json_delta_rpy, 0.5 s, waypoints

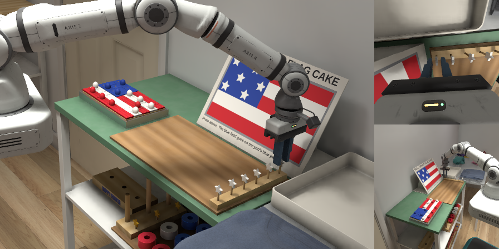R 707 -327 70, -1 0 -100, -98 -22 1, 22. Base. Camera -118 -1354 803, 42 79 -45, 89 -44 5

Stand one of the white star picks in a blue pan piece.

{"arm": {"position": {"x": 0.1, "y": 0.1, "z": -7.7}}, "base": {"forward": 0.1, "left": 0.0, "turn_left": 0.0}}
